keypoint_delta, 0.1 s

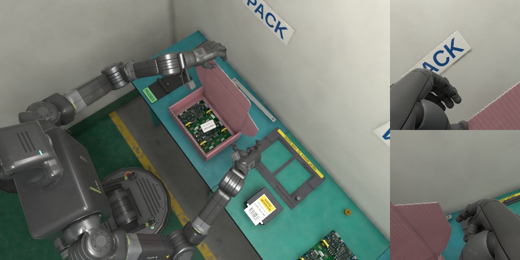R 222 1029 326, -10 59 80, 99 -1 13, 57, tips 15 -2 124, 15 96 125, 6 44 74, -10 40 66, -22 39 59. L 103 858 598, 50 82 27, -72 57 -38, 28, tips 15 -25 125, 21 -68 125, 4 -69 125, -13 -69 122, -27 -71 109. Base. Camera 1244, 1 94 35, 100 -1 0

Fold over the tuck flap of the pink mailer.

R543492502501489510511490506t500500500i500499500m500500500r500500499l500500499 L501500500496503499502498503t500500500m500500500r500499500l500500500 B500500500
